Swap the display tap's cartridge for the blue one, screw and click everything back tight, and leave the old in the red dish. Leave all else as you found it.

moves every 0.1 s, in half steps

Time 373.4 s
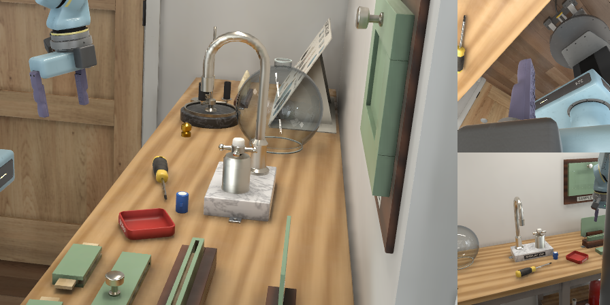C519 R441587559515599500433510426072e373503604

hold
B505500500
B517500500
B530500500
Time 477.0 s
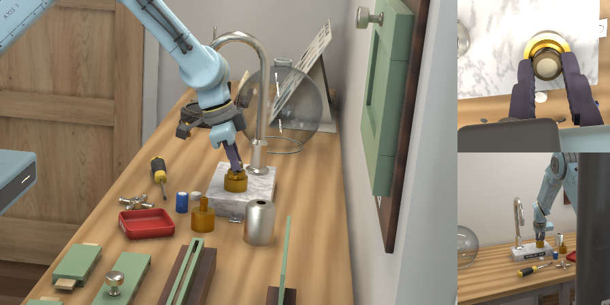C519 R513624598538592497490500400023e429526606

R500466500
R500458500
R498452501
R496460501
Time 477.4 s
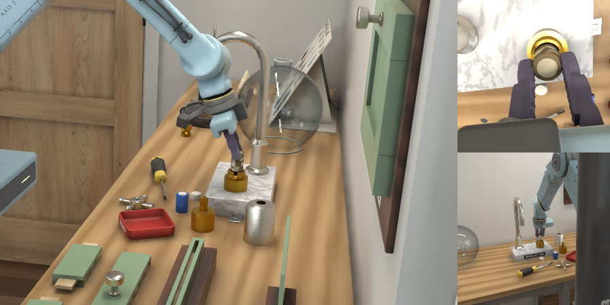C519 R513617598538592497490501400023e426524606

R496478501
R501508498
hold
hold
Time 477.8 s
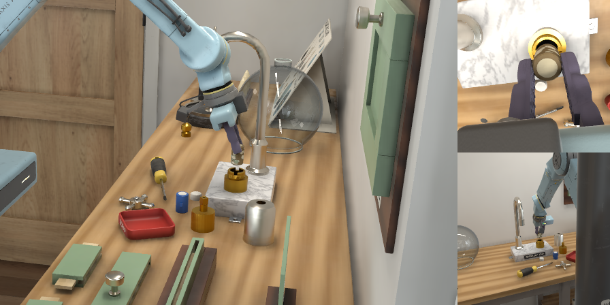C519 R513615598539592497491500400023e425523606

R477500480500504500500
R451502460500508500500
R428502441500514500500
R415508428499518502500
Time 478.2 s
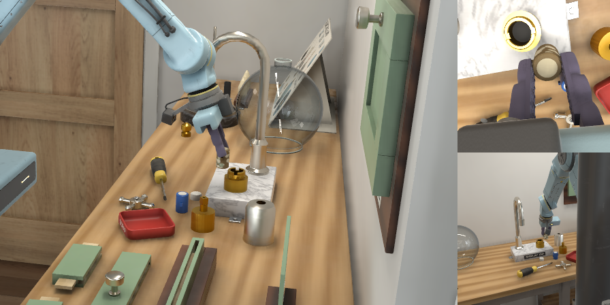C519 R503616590538592494484500401023e419519603

R409516422499518502500
R409524422500518500500
R410532425500518500500
R416536431500516500500
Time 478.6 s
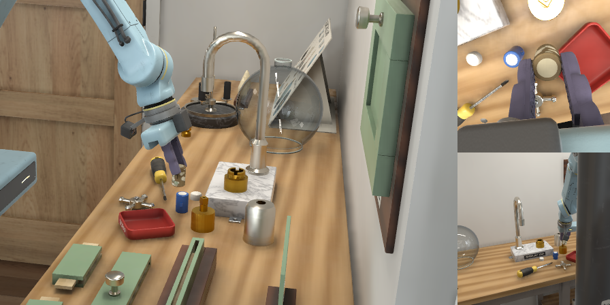C519 R483621573537592489471500404023e411514596

R433532444500512500500
R451526460500510500500
R475514480
hold
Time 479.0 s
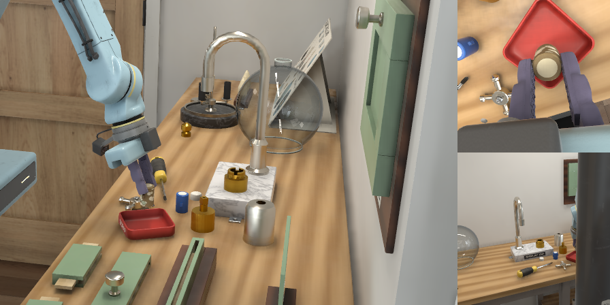C519 R472626564536592486464501407023e408513590

hold
hold
R501520498
R500542500
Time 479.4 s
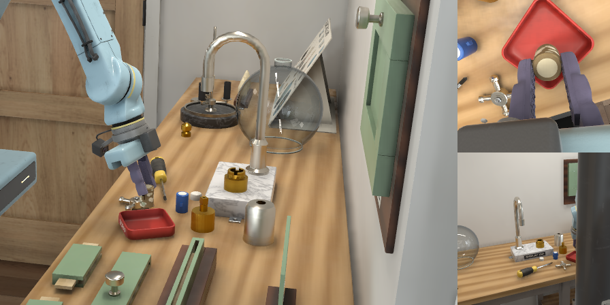C519 R472628564536592486464500407023e409514589

R500548500
R500542500
R500530500
R500520500500500500513
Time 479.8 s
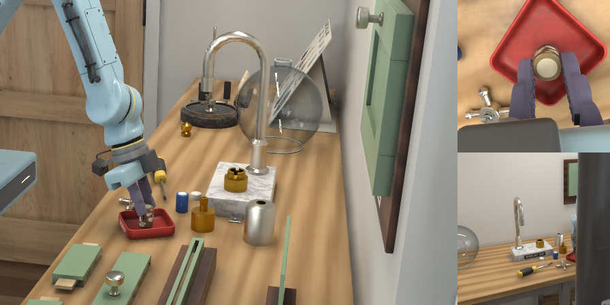C519 R472637564536592486464500407023e415519586

R500508500
hold
hold
R500500500
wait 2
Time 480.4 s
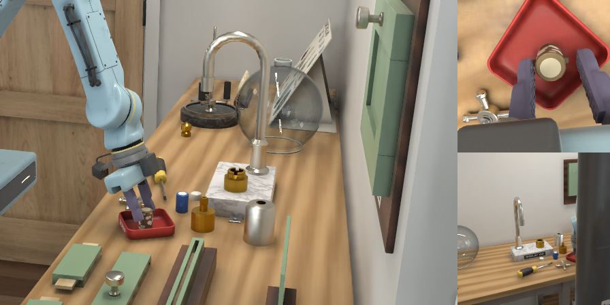C519 R472638564536592486464500407036e416520586

R501476502
R503454511500498500505
R508454542499492502500
R514470571501486504500
